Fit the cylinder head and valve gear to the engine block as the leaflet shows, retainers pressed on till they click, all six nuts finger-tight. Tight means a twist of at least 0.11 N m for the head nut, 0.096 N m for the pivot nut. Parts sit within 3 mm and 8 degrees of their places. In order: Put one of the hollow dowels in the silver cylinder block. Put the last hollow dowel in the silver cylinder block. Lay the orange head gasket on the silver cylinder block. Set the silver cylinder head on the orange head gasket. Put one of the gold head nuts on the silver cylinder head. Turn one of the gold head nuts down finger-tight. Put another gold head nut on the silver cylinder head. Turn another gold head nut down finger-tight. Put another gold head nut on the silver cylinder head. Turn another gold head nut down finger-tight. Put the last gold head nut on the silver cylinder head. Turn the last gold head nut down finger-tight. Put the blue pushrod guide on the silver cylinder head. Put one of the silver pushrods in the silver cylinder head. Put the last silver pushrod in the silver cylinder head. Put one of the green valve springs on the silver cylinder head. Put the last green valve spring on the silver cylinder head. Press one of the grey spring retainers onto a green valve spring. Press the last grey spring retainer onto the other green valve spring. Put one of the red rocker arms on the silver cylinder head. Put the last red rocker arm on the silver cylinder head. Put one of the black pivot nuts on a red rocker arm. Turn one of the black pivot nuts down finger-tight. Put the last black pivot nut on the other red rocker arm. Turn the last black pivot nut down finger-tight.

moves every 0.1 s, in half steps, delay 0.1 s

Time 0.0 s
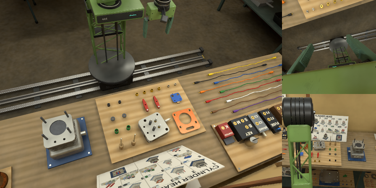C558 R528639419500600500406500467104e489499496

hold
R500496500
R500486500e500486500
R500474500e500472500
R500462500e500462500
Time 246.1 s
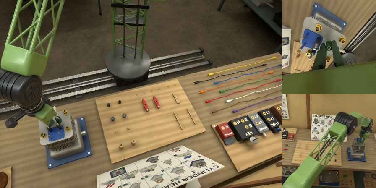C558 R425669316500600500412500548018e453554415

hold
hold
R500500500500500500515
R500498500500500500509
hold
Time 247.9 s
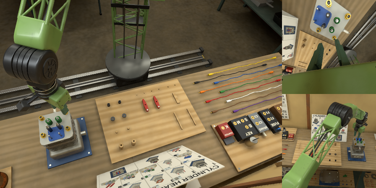C558 R442653323500600499412500548035e464535422

R579562535
R577568533
R576572532
R576574532
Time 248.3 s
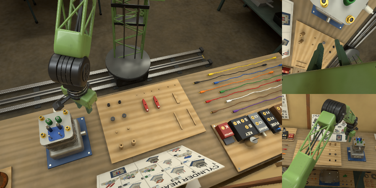C558 R459666330500600500412500548035e474533422

R573574530
R571572531
R571572531
R574574532
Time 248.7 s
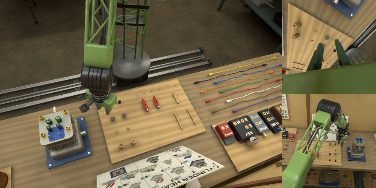C558 R477685338500600500412500548035e485538417

R571574531
R565574529
R554572524
R534556514
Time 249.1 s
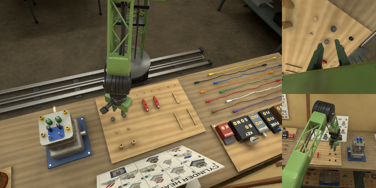C558 R491699344500600500412500548035e493544414

R513538506
R501520502
hold
hold
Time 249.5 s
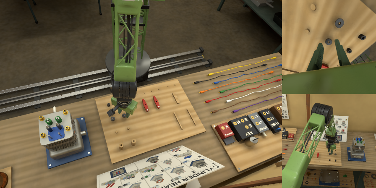C558 R495708346500600500412500548035e496549411

hold
R500510500
R502520499
R502526499
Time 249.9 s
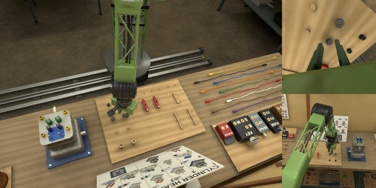C558 R495710346500600500412500548035e496551410

R500524500
R500514500
hold
hold
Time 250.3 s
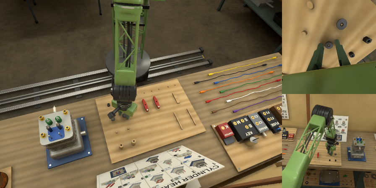C558 R495714346500600500412500548035e496554409

R500498500500500500466
R500500500
hold
hold
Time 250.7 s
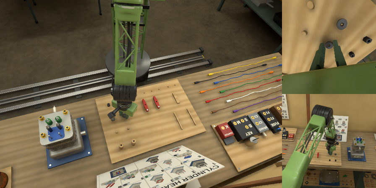C558 R495714346500600500412500548022e496553409

hold
hold
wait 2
R497484499
R492468496
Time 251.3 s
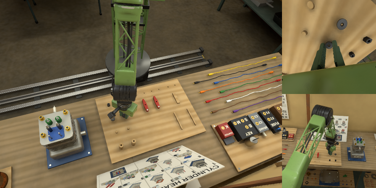C558 R495713346500600500412500548021e496553410

R473450490
R451442480
R432432472
R426426468
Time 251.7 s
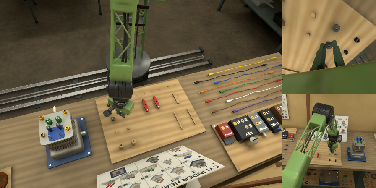C558 R490704343500600500412500548021e492547412

R423426467
R423424467
R423424467
R423426467
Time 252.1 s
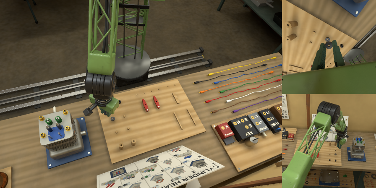C558 R473687336500600500412500548021e481541416

R422428467
R421428465
R420430463
R420436463
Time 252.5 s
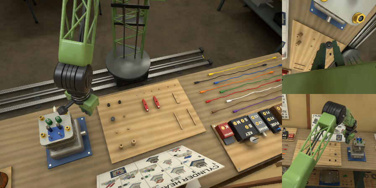C558 R456671329500600500412500548021e471538419

R419442466
R423450467
R441472473
R460498482
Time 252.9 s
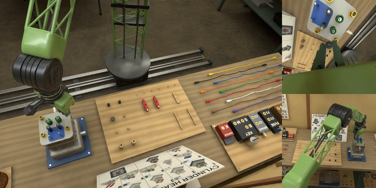C558 R439658321500600500412500548021e462540420

R478520491
R492528496
R500520500
hold
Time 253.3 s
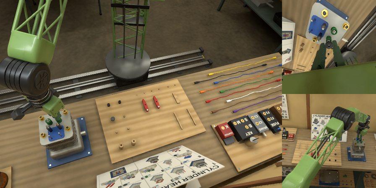C558 R433661319500600500412500548021e459545418

hold
hold
R502506499
R500512500
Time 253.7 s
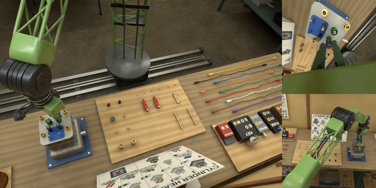C558 R433661319500600500412500548021e459545418

R500516500
R500516500
R500516500
R500514500
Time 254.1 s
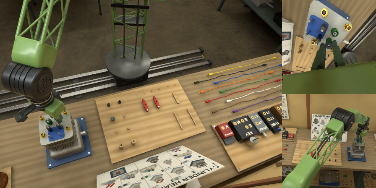C558 R433664319500600500412500548021e458546418

R500510500
hold
hold
R500502500
R500498500
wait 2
R500496500500500500515
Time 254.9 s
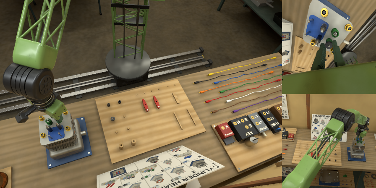C558 R433665319500600500412500548021e458547417

R500496500500500500509
R500498500
hold
hold
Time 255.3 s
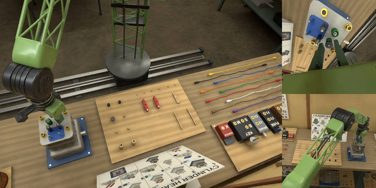C558 R433665319500600500412500548030e458547417

hold
hold
hold
R500484500
R500466500
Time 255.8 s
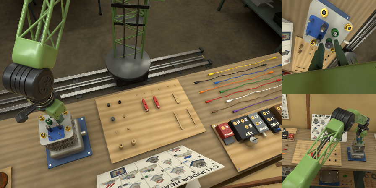C558 R433665319500600500412500548030e458547417

R503440501
R508428504500500500504
R520444510
R538478519
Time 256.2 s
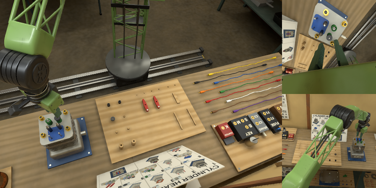C558 R434652319500600499412500548033e460540420

R559518527
R575544534
R579562535
R577570533
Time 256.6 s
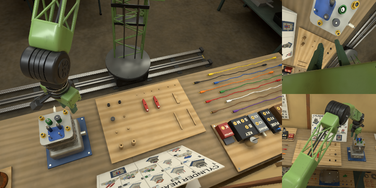C558 R448657325500600500412500548034e466534423

R568580532
R562588528
R557594525
R555594526
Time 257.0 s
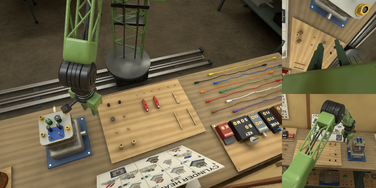C558 R464678333500600500412500548034e476538419

R553596527
R554594524
R552592523
R547584522
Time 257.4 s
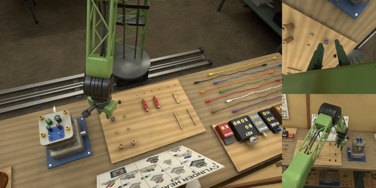C558 R474696338500600500412500548034e481545414

R535562518
R522538509
R510518505
hold
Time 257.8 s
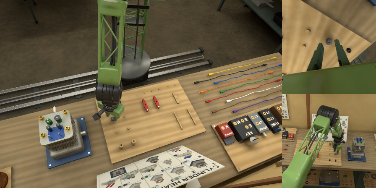C558 R481708341500600500412500548034e486552410

hold
hold
hold
R500510500
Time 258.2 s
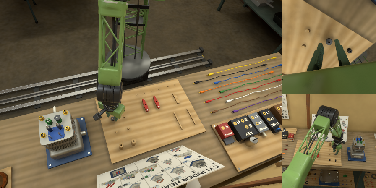C558 R481708341500600500412500548034e486552410

R500520500
R500526500
R500522500
R500512500
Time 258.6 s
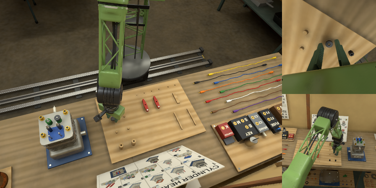C558 R481712341500600500412500548034e486555409

hold
hold
R500500500500500500466
hold
hold
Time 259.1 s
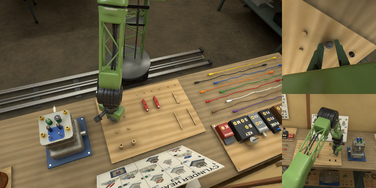C558 R481713341500600500412500548031e486556408

hold
hold
hold
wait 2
R498486501
